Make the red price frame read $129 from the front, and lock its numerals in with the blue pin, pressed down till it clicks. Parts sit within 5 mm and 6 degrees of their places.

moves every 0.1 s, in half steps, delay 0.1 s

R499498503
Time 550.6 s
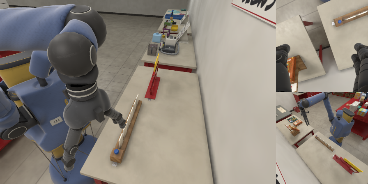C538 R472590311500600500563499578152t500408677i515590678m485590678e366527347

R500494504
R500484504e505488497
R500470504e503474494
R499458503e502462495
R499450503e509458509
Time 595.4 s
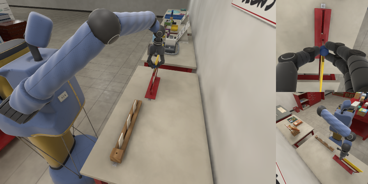C538 R536626495501599515404497526010t500485676i515516678m485517677e469533389

R498510501
R498508501
R498504501
hold
hold
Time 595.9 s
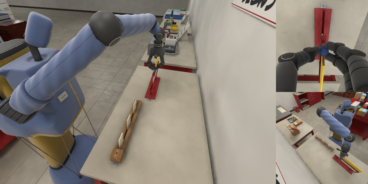C538 R536629495501599516404497526010t500485676i515516678m485517677e470534389

R496506502
R496516502
R498520501
R497518499
R497520499
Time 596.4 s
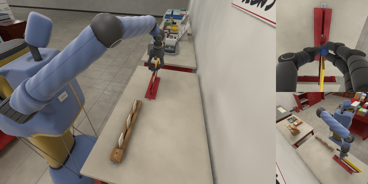C538 R536632495501599516403497526010t500485676i515516678m485517677e471535388

R498524501
R499524503
R497528504
R499530503
R498526501
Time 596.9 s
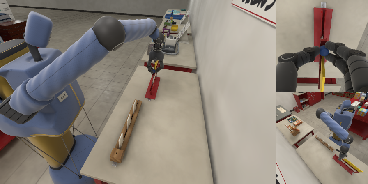C538 R536637495501599516404497526010t500485676i515516678m485517677e473538388

R496518502
R496510502
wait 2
R496504502
R496498502
R496496502
R496494502
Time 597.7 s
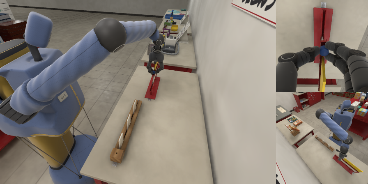C538 R536638495501599516404497526010t500485676i515516678m485517677e474539387

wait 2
R498498501t500512495i500489496m500490496
R498500501t500501500i500499500m500499500
Rt500499500i500501500m500501500
R498502501t500498500i500503500m500502500
Rt500497500i500504500m500503500
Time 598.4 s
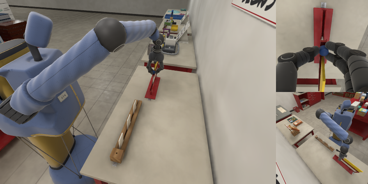C538 R536638495501599516404497526013t500483676i515518678m485519678e474539387

Rt500491500i500508500m500508500
Rt500491500i500508500m500509500
Ri500505500m500506500
Rt500498500i500501500m500500501
R497492499t500495500i500504500m500502500
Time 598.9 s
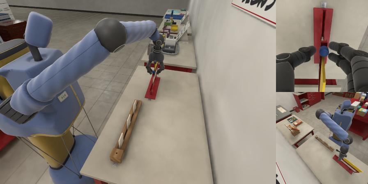C538 R536639495501599516404497526032t500473676i515526678m485528678e474539387

R495472494t500493500i500506500m500505500e488484504
R492448484i500506500m500505500
R481430463
R470426441
R466432430498500501500
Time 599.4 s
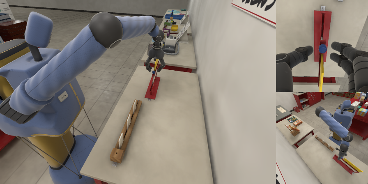C538 R533628489501599516403497526043t500466676i515532678m485532678e468530380

R468444433
R475460452
R482474469
R491486487
hold
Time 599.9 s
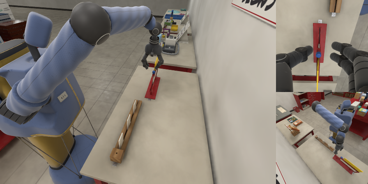C538 R527616476501599515403497526044t500466676i515533678m485532678e463524368

hold
hold
hold
hold
hold
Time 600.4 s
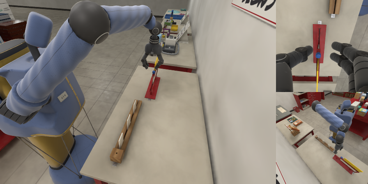C538 R527616475501599515403497526044t500466676i515533678m485532678e462524369

hold
hold
hold
hold
hold
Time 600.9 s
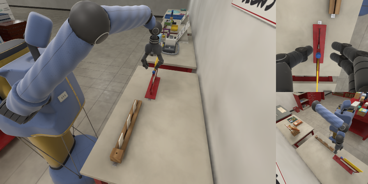C538 R527616475501599515403497526044t500466676i515533678m485532678e462524369

done
